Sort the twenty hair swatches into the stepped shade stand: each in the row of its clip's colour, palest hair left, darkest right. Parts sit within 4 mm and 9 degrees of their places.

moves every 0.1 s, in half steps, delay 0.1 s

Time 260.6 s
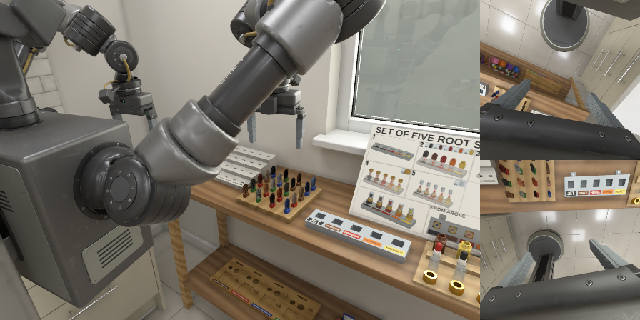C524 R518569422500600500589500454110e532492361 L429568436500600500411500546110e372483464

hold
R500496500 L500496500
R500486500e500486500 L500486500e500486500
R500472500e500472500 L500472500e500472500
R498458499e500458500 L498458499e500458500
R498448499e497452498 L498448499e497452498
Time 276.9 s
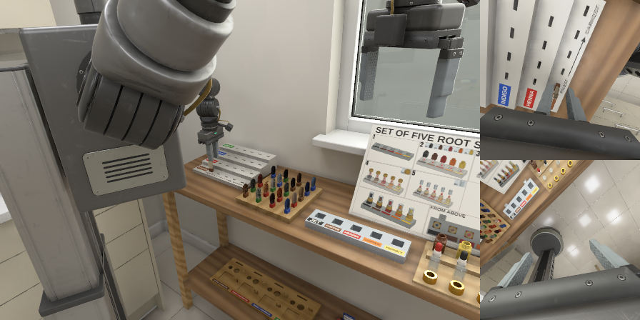C524 R558531360500600500539500408110e530455304 L466625533501600500449501414025e416525553

L589494431499452502500e614500489
L588498433500454500500
L587500430500454500500
L586500429500454500500
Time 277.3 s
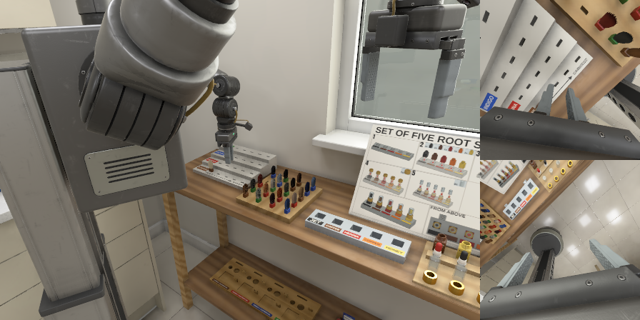C524 R558532360500600500539500408110e530455304 L484624520500600500478500403025e437525551

L588500428500452500500
L589498431500454500500
L588498433500454500500
L589498431500454500500e593504448
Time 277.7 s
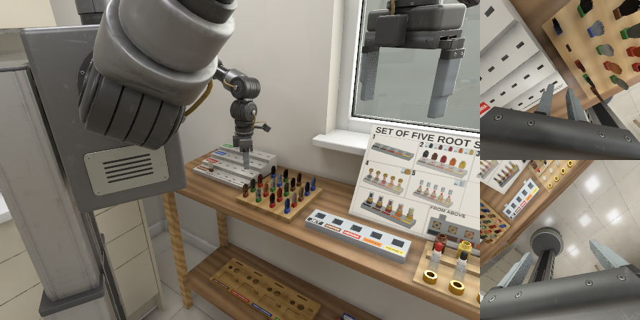C524 R558532360500600500539500408110e529455304 L501624506500600500509500400025e458528544

L589500431500454500500e594506439
L589498431501454498500e585506438
L586498432501454498500e577510435
L588500433500454500500e573512430
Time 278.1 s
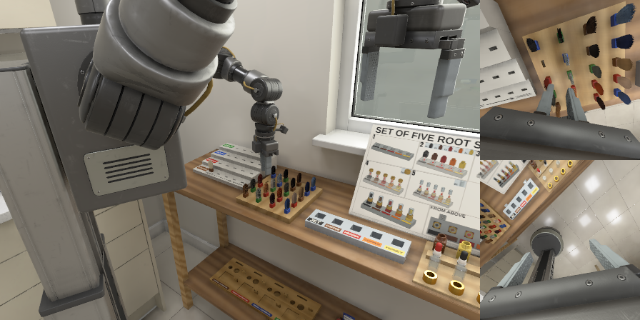C524 R558532360500600500539500408110e530455304 L521624491500600500544500410025e481530528

L588500433500454500500e573510423
L581504436500454500500e570500419
L574506440501456498500e561496423
L563508453501464498500e544502435
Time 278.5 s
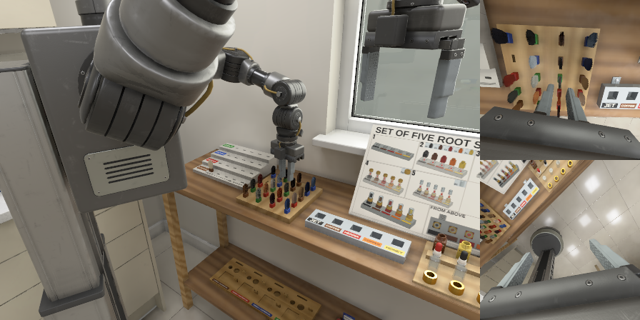C524 R558532360500600500539500408110e529455304 L535624480499600500567501426025e491531517

L548510462499476497500e537510445
L531510477499488497500
L519510486
hold
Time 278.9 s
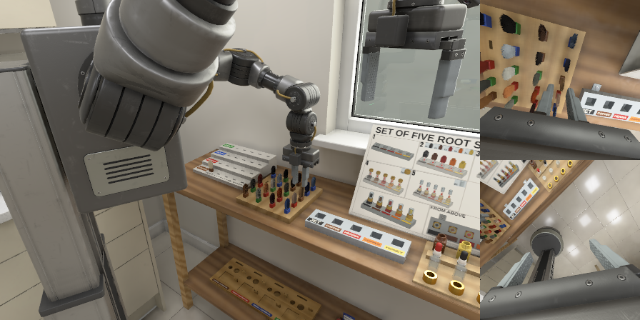C524 R558532360500600500539500408110e529455304 L544626473500600500577500437025e499532505

L502504497500500500500
L500502500
hold
hold
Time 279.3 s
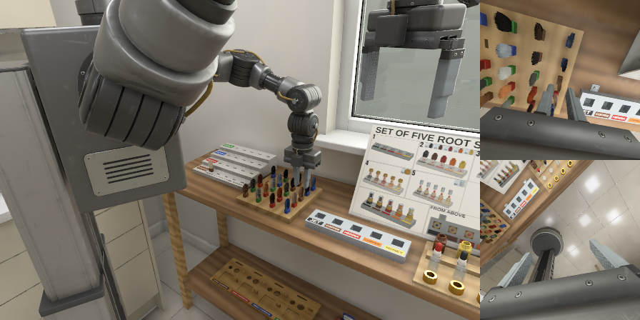C524 R558532360500600500539500408110e529455304 L545627472500600500577500437025e500532504

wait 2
L499530502
L499558502
L497568501
L503550499500500500500
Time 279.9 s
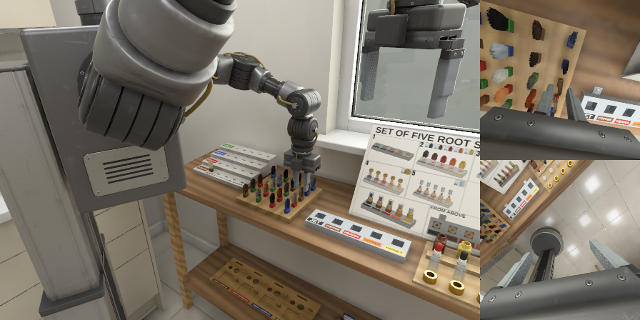C524 R558532360500600500539500408110e529455304 L544634472500600500577500437025e499538502

L502532501
L500518500
L499508502
hold
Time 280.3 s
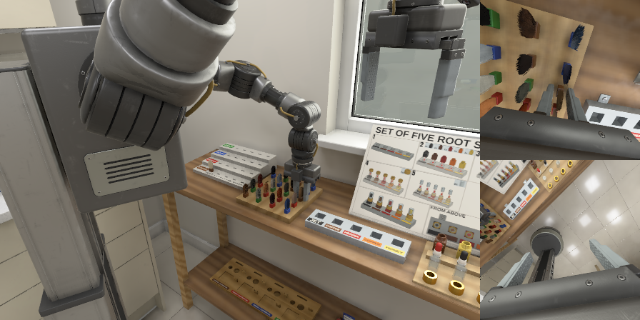C524 R558532360500600500539500408110e529455304 L545640472500600500577500437025e500541500

L500500500
L500500500500500500475
hold
hold
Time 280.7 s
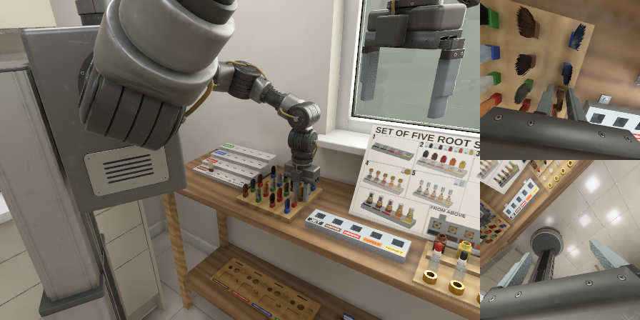C524 R558532360500600500539500408110e529455304 L545640472500600500577500437023e500541500

hold
hold
hold
L500476500
L498450499500502500500
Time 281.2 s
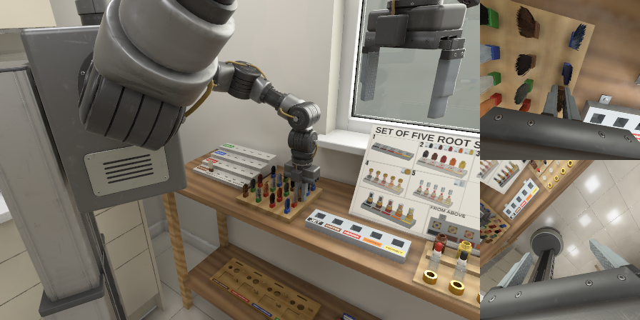C524 R558532360500600500539500408110e529455304 L545641472500600500577500437011e500542500

L495422504500510500500
L486416510500520500500
L462422530500532500500
L436442549499540502500
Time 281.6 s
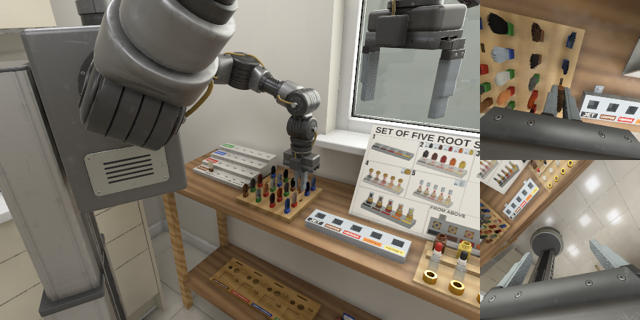C524 R558532360500600500539500408110e529455304 L544628473501600500573500432011e499533505

L416468565499546502500
L410488571499546502500
L406500573499546502500e427482581
L407500571500546500500e423480576
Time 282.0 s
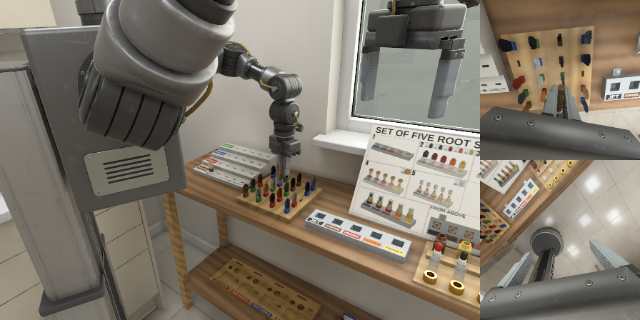C524 R558532360500600500539500408110e529455304 L529620484501600500550500414011e488526521

L408500570500546500500
L407500568500546500500
L407500571501546503500
L407500571501546503500
